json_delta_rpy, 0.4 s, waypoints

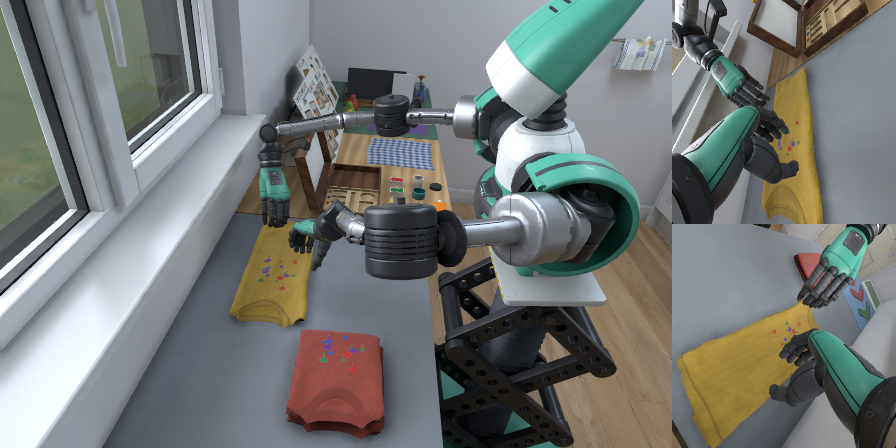R 606 -189 103, 16 -9 -98, -47 87 -15, 46, tips 15 16 124, 21 77 125, 4 77 125, -12 78 121, -28 80 109. L 486 -23 103, 23 1 -97, -44 89 -9, 46, tips 15 -16 124, 21 -78 125, 4 -78 126, -13 -78 122, -27 -79 109. Base. Camera 356 834 783, 7 -83 -56, -99 -11 4

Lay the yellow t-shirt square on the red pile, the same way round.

{"right": {"position": {"x": 16.8, "y": 85.6, "z": -51.1}, "rotation": {"roll": 6.6, "pitch": 5.7, "yaw": -24.9}, "grip": 0.47, "thumb": {"thumb_x": 0.1, "thumb_y": -0.2, "thumb_z": 0.0}, "index": {"index_x": 0.0, "index_y": 0.1, "index_z": 0.0}, "middle": {"middle_x": 0.0, "middle_y": 0.1, "middle_z": 0.0}, "ring": {"ring_x": 0.0, "ring_y": 0.1, "ring_z": 0.0}, "little": {"little_x": 0.1, "little_y": 0.3, "little_z": -0.1}}, "left": {"position": {"x": 48.4, "y": -88.6, "z": -47.6}, "rotation": {"roll": 4.1, "pitch": 3.9, "yaw": -24.3}, "grip": 0.49, "thumb": {"thumb_x": 0.1, "thumb_y": 0.2, "thumb_z": 0.0}, "index": {"index_x": 0.0, "index_y": -0.1, "index_z": 0.0}, "middle": {"middle_x": 0.0, "middle_y": 0.3, "middle_z": -0.1}, "ring": {"ring_x": 0.0, "ring_y": 0.2, "ring_z": 0.0}, "little": {"little_x": 0.0, "little_y": 0.4, "little_z": 0.0}}, "base": {"forward": -0.1, "left": 0.0, "turn_left": 0.0}}
